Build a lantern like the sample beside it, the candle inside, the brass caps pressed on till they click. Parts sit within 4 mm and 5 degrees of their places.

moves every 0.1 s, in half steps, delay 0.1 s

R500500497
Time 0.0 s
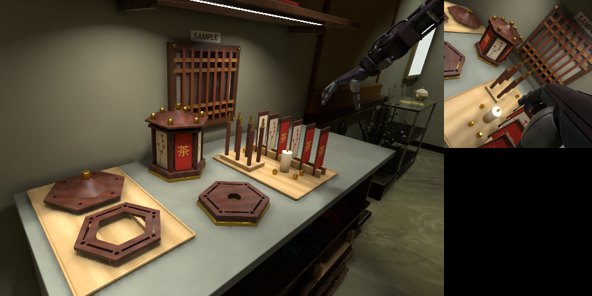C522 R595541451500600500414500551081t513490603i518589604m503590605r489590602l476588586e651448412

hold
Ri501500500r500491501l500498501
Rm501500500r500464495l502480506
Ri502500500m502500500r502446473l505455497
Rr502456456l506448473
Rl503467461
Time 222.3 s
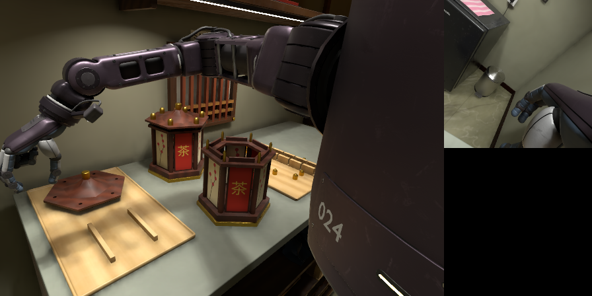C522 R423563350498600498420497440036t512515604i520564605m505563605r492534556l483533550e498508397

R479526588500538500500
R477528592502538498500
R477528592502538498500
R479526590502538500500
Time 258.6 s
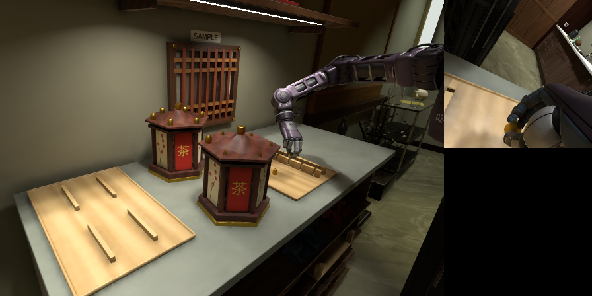C522 R564588460500600500531500405010t513529604i520551605m505552605r492533549l482533545e614518494

R420432472500524500500e459488485
R419432470500524500500e453486482
R420434472500524500500r499501499l500501499e456486480
R420436472500524500500e455488476
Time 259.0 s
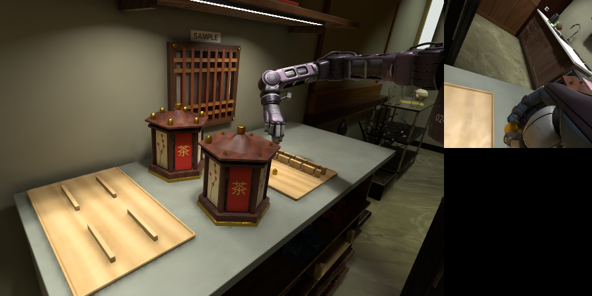C522 R547573455501600500513500401010t513529604i520551605m505552605r492534548l482534544e605516491

R421436469501524502500e451484473
R420440463501526502500
R420446457500526500500
R418452449500524500500
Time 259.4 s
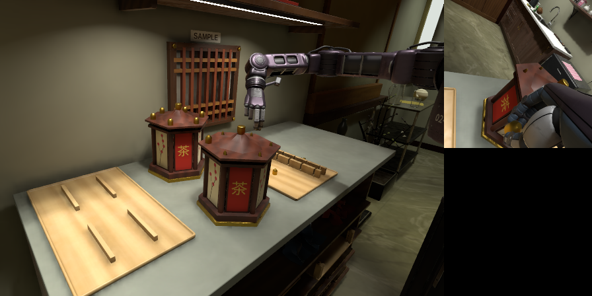C522 R529560448501600500495500400010t513529604i520551605m505552605r491535547l482535543e593513485

R418462442501524502500
R421476439501522502500
R428488440501520502500e448490442
R443500449501518502500
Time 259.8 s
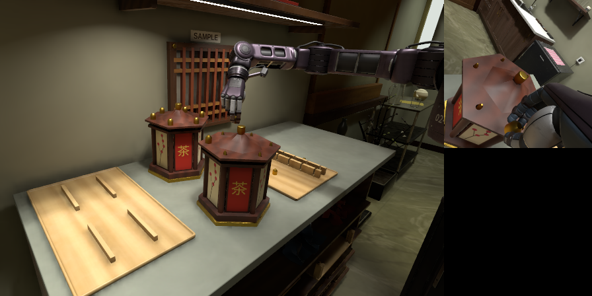C522 R512553436501600500478500402010t513529604i520551605m505552605r491535547l482535543e580510474

R461510465501512502500
R481520482501506502500
R495520493
R501512497
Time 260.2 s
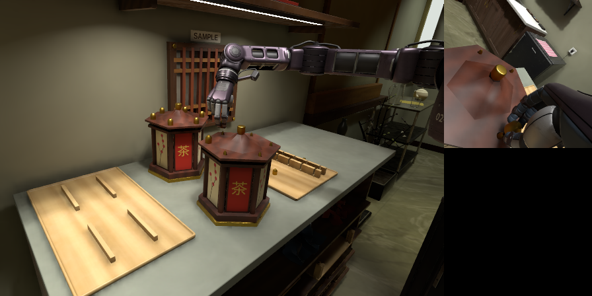C522 R504556430501600500471500404010t513529604i520551605m505552605r491535547l482535543e573510465

hold
hold
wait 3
R504498498
R505498498
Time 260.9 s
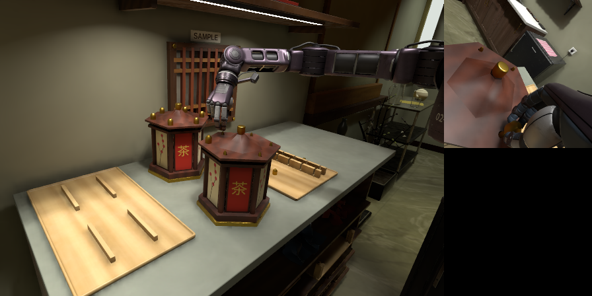C522 R504557430500600500471500404010t513529604i520551605m505552605r491535547l482535543e573511465

hold
R504498498
hold
hold
R504500498
